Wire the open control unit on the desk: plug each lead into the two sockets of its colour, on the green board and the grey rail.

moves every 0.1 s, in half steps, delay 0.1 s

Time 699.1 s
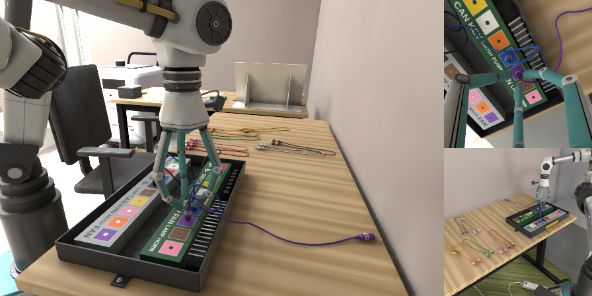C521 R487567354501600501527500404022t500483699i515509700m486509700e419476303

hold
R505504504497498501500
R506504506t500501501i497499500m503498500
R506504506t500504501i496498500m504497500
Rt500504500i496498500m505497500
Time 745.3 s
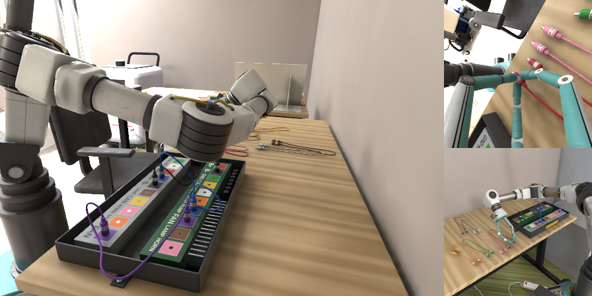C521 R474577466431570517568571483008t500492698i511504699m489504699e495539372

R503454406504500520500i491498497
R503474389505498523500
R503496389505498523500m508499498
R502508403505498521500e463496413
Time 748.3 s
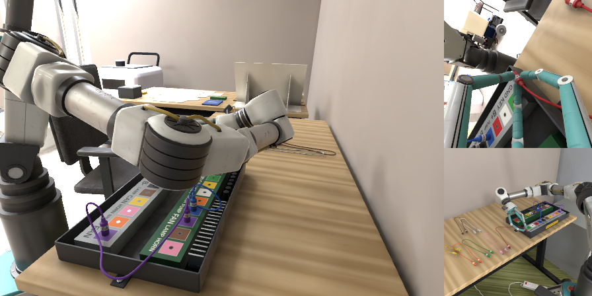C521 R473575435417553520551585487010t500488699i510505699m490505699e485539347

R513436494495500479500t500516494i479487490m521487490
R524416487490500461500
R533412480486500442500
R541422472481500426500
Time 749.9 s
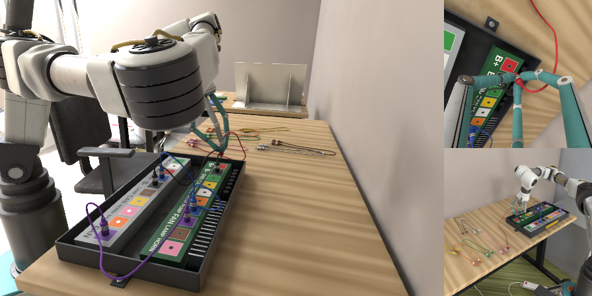C521 R503565417537593491590462478008t500490698i509505699m490504699e484513337

Ri478488490m522488490
hold
hold
hold
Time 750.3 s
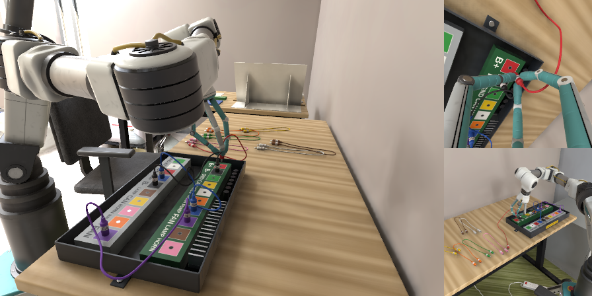C521 R503567417537592491590462478008t500490698i509505699m491505699e484514337

hold
hold
R499504502
hold
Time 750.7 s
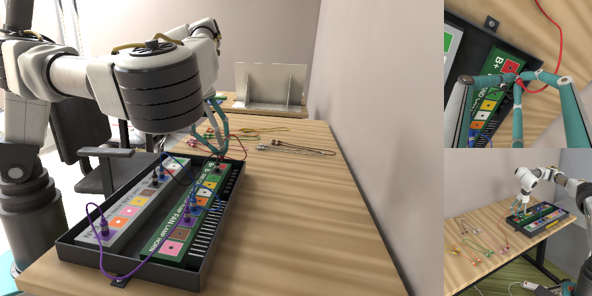C521 R503567417537592491590462478008t500490698i509505699m491505699e484514337

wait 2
R497514503507498498500
R495524502512496496500
R494526500510496495500
R497522501
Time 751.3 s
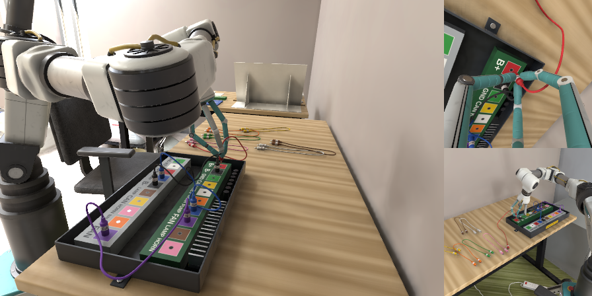C521 R502569417538592494590461478008t500490698i509505699m491505699e482514335

R502516501
R503512499
R502510501
R500510506
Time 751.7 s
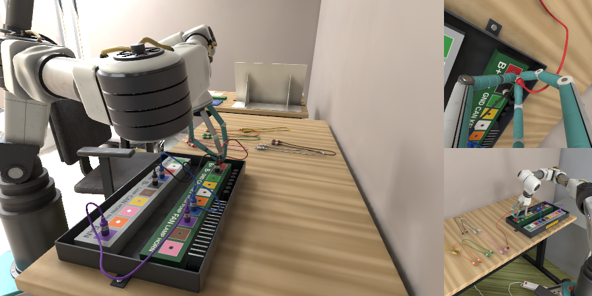C521 R502571417540592497589460478008t500491698i510505699m491506699e481515333

R497508508
R494508504
R496508501
R497508497
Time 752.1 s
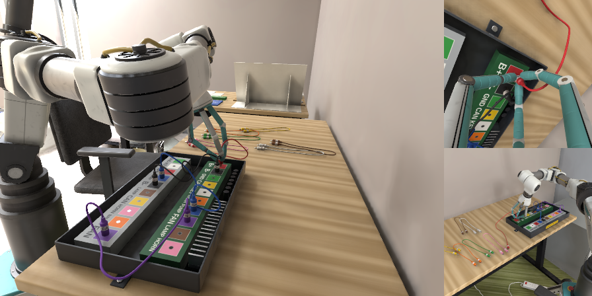C521 R502572417540592497589460478007t500491698i510505699m492507699e481515333

R501510496
R505510498
R504510501
R501512504
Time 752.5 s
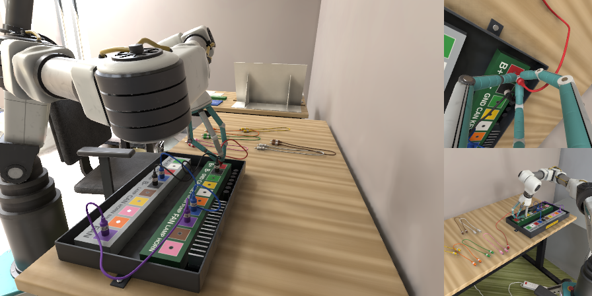C521 R502572417540592497589460478007t500492697i511504699m492507699e480515332

hold
hold
hold
R500512500
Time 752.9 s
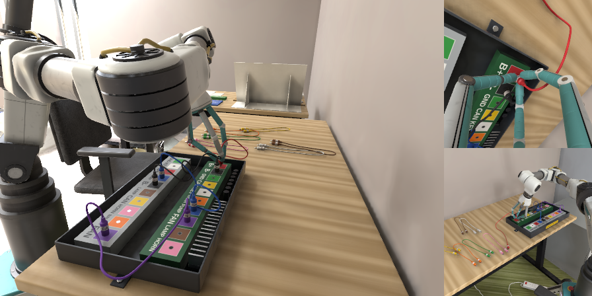C521 R502572417540592497589460478007t500492697i511504699m493508699e481515333

hold
R500512500
R502514501
hold
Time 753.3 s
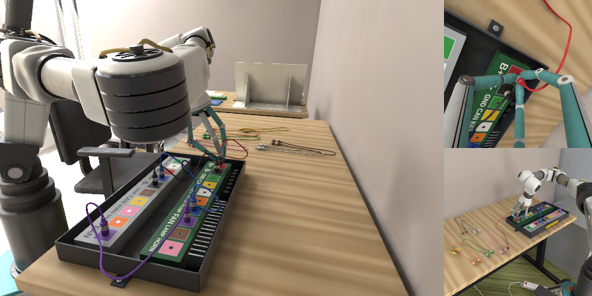C521 R502572417540592497589460478007t500492697i511504699m493508699e480515332

R503516503
R501518503
R499522502
hold
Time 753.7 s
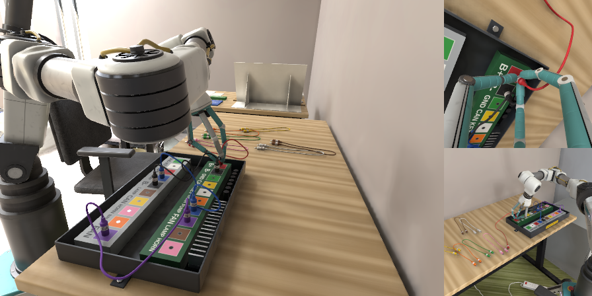C521 R502573417540592497589460478007t500493697i512504699m494509698e481516333

hold
hold
hold
Ri480499493
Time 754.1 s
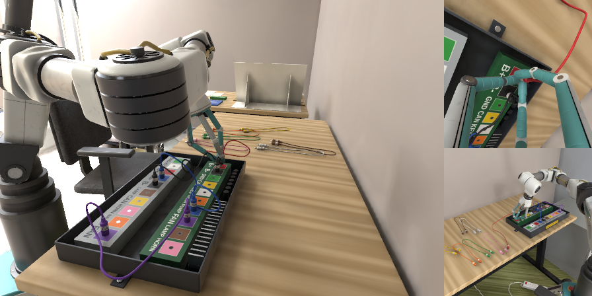C521 R501574417540592497589460478001t500498695i508494696m499509697e480516332

Rt500504499i486498495m509489495
R501508503t500500501i491501498m504492498
R501506504t500492503i501506501m494497501
R501504504t500485504i506514503m487502503
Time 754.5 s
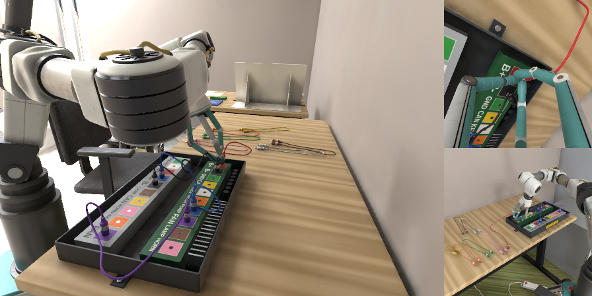C521 R501574417540592497589460478001t500498696i508494697m500508696e480516332

R501502504t500485503i507515502m485502503
R504496501500500511500i507510502m486500503
R508488501503502522500i503504501m488497502
R515476499503502539500m490495501
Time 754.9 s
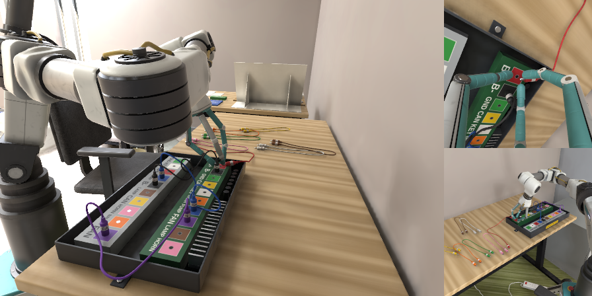C521 R501574417538592497590462478022t500482699i515508699m488513699e481516333

R519468500505502553500
R518468502506502551500m496497500
R516474501504502542500e501492503
R510484501502500524500m499499500
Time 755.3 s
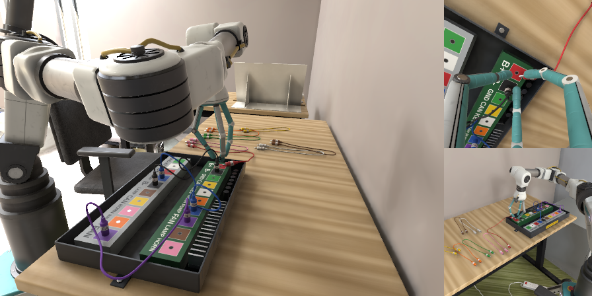C521 R502569417511599499597489477026t500482699i516509700m480508700e481515333

R506494502500500511500m501500500
Rm504501500
Rm505502500
hold
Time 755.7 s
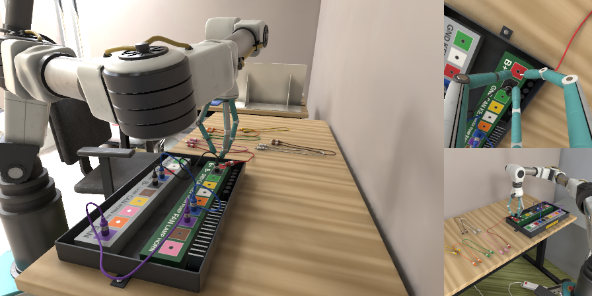C521 R503567417500600500597500476025t500482699i516509700m481508700e482515334

R501502503
R503492503499500502500
R505478504499498504500
R515462505497492509500
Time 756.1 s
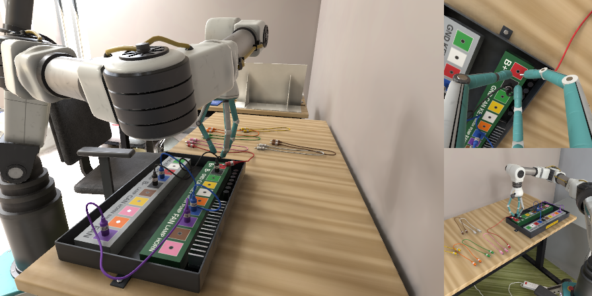C521 R503567417500600500597500476024t500482699i516509700m484509700e482514334

R525452507494484517500
R544458509493474532500e529474544
R558472510491464544500e535462559
R566492510493460551500e538458573
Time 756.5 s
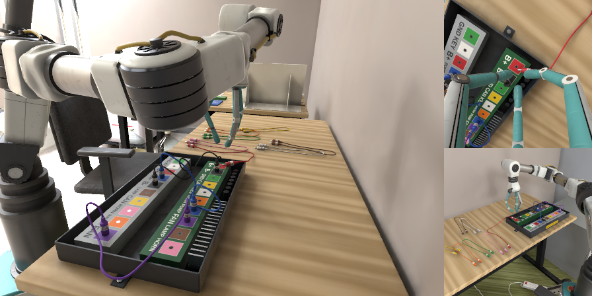C521 R506559417489599497598510485024t500482699i516509700m484509700e486512341

R568510511495458551500e539454583
R566524510497460550500i499499500e534444590
R564530510500464549500e529438599
R557528507504470544500e522440601
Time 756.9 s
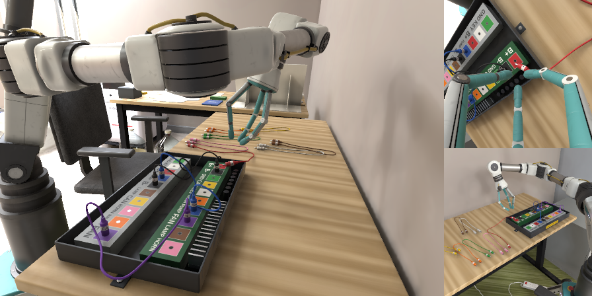C521 R516558418460591487591542509023t500482699i516509700m484509700e494504357

R543526504503478533500e514452587
R533520503504486520500e506466561
R519512500501492509500e502480530
hold
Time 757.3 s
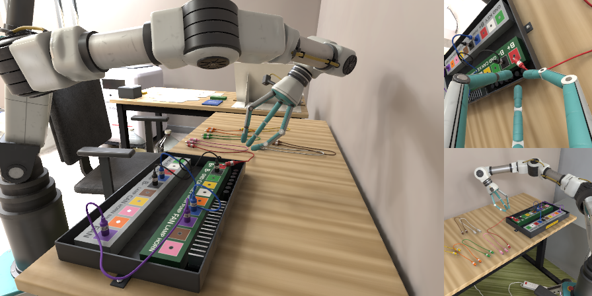C521 R523562419442579482576561523023t500482699i515509700m484509700e498495376

hold
hold
R499504502
R495508502
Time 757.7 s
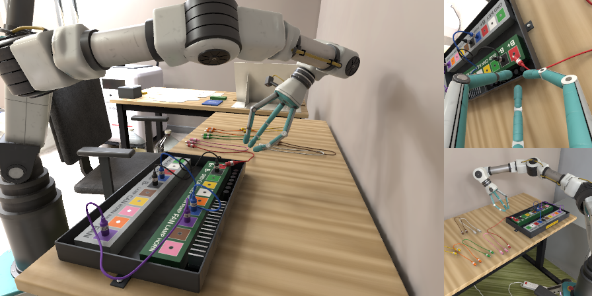C521 R524562418441579481575562524023t500482699i515509700m484509700e498494378

R489512502
R478520503499502502500
R469528504t500501501m501499500
R461536501499504502500
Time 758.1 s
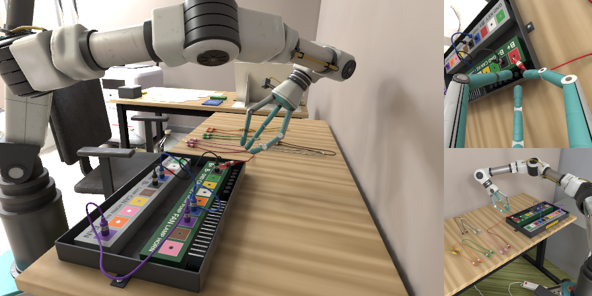C521 R521564419441578481575562524023t500482699i515509700m485509700e498495376

R460540501t500501500
R466540501
R472536501499502502500
R481530500
